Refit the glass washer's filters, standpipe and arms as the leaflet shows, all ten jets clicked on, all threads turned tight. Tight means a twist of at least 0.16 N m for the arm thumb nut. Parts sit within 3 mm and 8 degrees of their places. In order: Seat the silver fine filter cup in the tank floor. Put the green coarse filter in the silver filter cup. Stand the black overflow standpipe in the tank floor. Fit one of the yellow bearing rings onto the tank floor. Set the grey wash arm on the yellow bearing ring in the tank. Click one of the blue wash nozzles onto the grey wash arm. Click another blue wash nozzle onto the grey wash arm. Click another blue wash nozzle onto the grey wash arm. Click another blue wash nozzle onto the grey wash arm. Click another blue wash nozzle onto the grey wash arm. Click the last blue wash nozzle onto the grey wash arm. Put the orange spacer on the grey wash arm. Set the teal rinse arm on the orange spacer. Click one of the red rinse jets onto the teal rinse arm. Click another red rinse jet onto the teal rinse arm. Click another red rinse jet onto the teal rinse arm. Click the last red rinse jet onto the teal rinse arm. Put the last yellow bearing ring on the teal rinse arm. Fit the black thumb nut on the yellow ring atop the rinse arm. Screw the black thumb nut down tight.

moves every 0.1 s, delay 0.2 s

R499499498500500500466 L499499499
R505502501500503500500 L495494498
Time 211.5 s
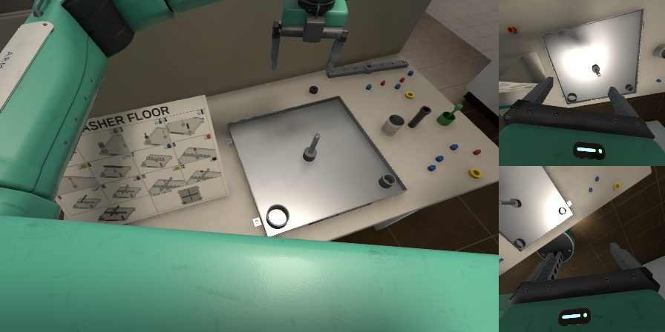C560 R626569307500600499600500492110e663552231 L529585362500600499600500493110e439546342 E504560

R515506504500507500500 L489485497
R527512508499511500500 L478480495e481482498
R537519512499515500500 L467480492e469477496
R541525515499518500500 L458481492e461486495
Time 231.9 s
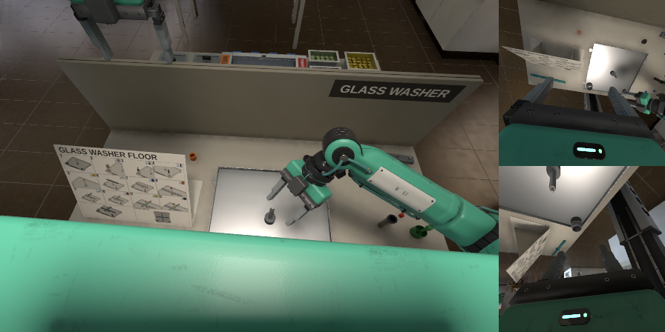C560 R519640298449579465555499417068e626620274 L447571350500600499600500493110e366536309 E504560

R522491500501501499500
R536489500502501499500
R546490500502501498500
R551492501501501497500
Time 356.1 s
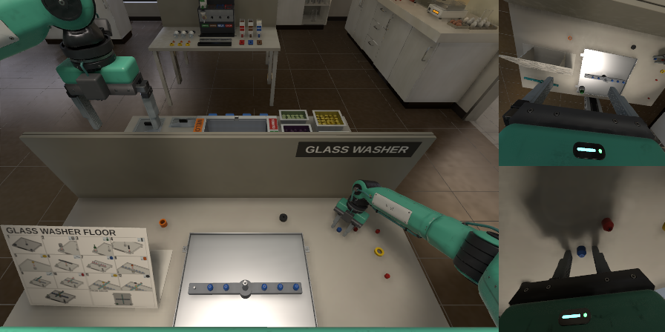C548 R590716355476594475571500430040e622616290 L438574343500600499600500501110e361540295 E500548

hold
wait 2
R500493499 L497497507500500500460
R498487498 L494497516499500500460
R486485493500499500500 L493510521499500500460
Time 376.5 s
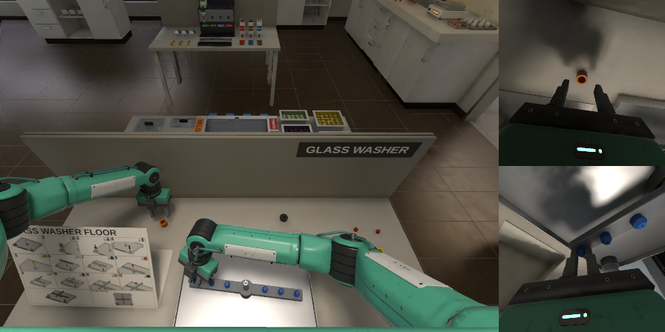C548 R457697301478593471586504448016e560635298 L413703363500598482600500501050e379595305 E500548

R501503493500496498500
R501503492500496498500
R501503493500496498500
R501502494500496498520
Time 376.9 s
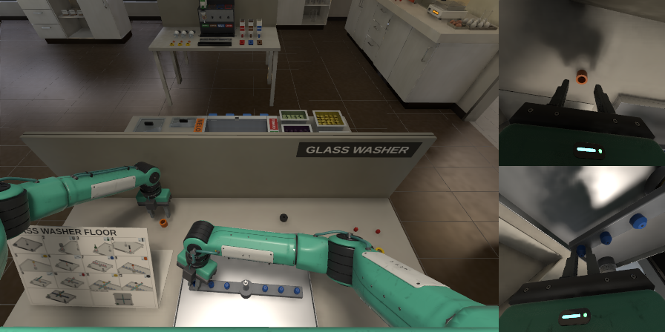C548 R457698298482593469588502453016e559635298 L413703363500598482600500501050e379595305 E500548

R501501496
hold
hold
hold
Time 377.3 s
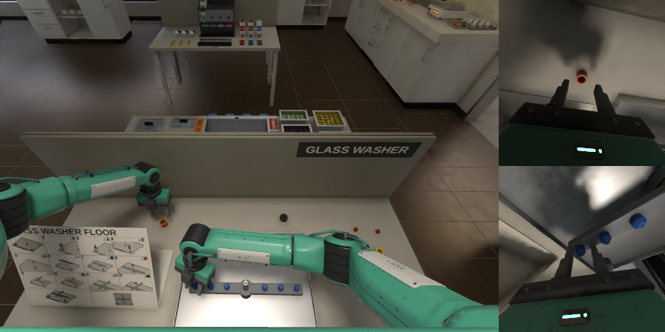C548 R457699297486594469590499457036e556634298 L413703363500598482600500501050e379595305 E500548

hold
hold
hold
L501507498
L501515496
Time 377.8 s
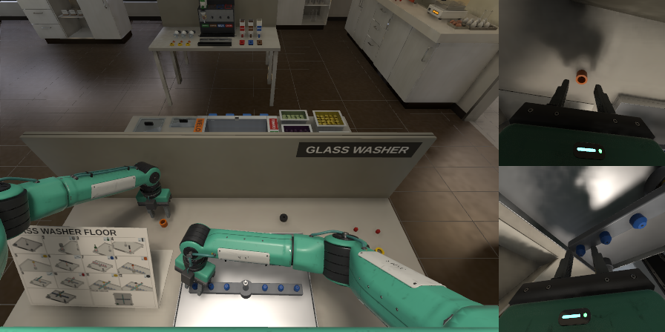C548 R457699297486594469590499457036e556634298 L413703363500598482600500501050e379595305 E500548

L500520495
L500521495
L501519496
L501515496
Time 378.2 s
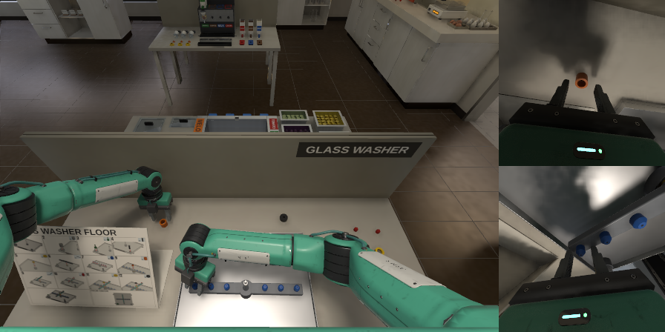C548 R457699297486594469590500457036e556634298 L413709362500598482600500501050e381599304 E500548

L501507497
L501501498
hold
L501499499500500500460
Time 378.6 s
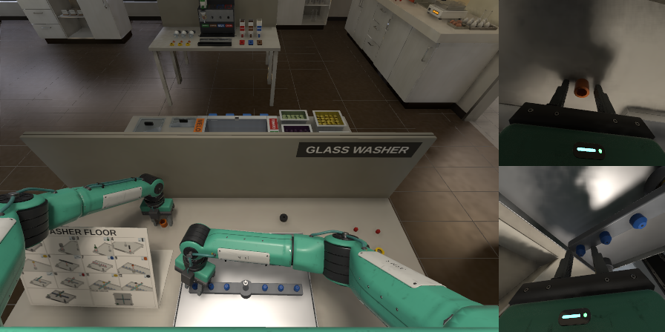C548 R457699297486594469590500457036e556634298 L413716361500598482600500501050e384603304 E500548

L501499499500500500460e503499503
L501499499500500500460e503498503
L501498499
hold
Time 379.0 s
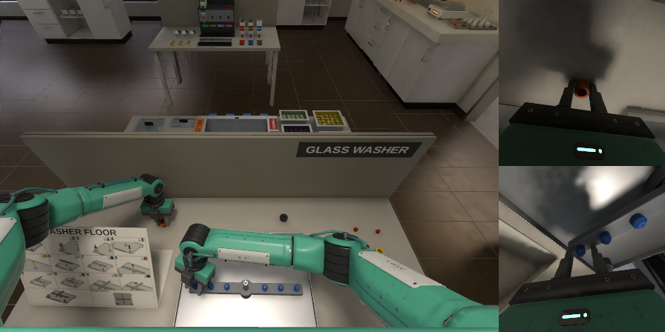C548 R457699297486594469590499457036e556634298 L413716361500598482600500501027e384603305 E500548

hold
hold
R501490498 L501493499
R503481499500500500503e503498502 L502486499
R511479505500503500500 L509480498
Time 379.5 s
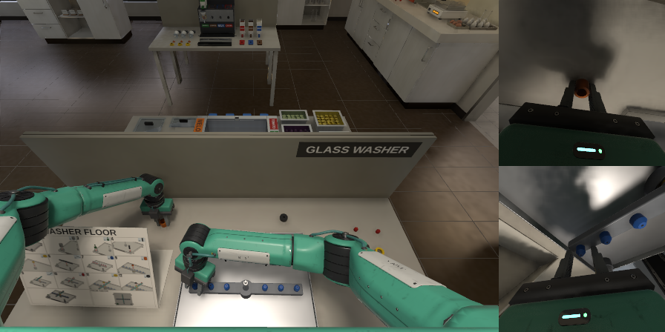C548 R457699297486594469590500457036e556634298 L413716361500598482600500501026e384602305 E500548

R523482510500505500500 L518476496
R535486515500507500500 L532476494
R544490519500508500500 L544478492
R548493520500509500500 L550480489e510494511
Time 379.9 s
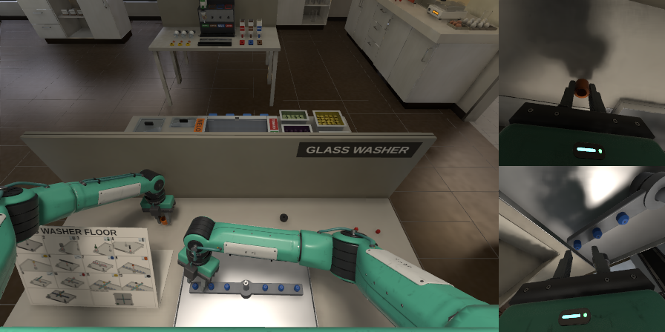C548 R462691299484594469588500453039e563633300 L417709360500598482600500501026e381598305 E500548

R549496520500509500500 L551482486e512495512
R549498519500509500500 L550481485e513497511
R549499518500509500500 L549479482e513497510
R549499517500509500500 L546476479e512495510
